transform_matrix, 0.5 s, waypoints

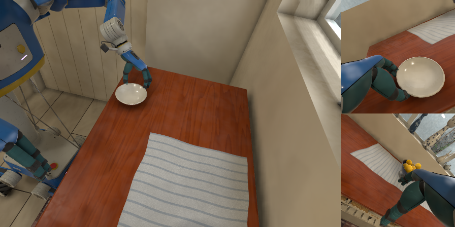R 479 -319 216, 0 0 -100, 100 0 0, 96, tips 15 -12 123, 21 106 124, 4 106 125. L 500 165 24, 6 -34 -94, -98 -20 1, 55, tips 15 -14 125, 21 -82 126, 4 -84 125. Base. Camera 764 -429 591, -11 67 -74, 94 30 13
right matrix: 0.001 1.000 0.001 0.479 1.000 -0.001 -0.003 -0.319 -0.003 0.001 -1.000 0.216; gripper: 0.096; thumb: 0.015 -0.012 0.123; index: 0.021 0.106 0.124; middle: 0.004 0.106 0.125
left matrix: 0.186 -0.981 0.062 0.500 -0.920 -0.196 -0.340 0.165 0.346 0.007 -0.938 0.024; gripper: 0.055; thumb: 0.015 -0.014 0.125; index: 0.021 -0.082 0.126; middle: 0.004 -0.084 0.125
base: 0.000 0.000 0.000

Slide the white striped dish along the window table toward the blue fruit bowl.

right matrix: 0.001 1.000 0.001 0.479 1.000 -0.001 -0.001 -0.320 -0.001 0.001 -1.000 0.216
left matrix: 0.185 -0.981 0.063 0.524 -0.920 -0.196 -0.340 0.041 0.346 0.005 -0.938 0.025; gripper: 0.048; thumb: 0.016 -0.016 0.125; index: 0.021 -0.078 0.126; middle: 0.004 -0.078 0.125
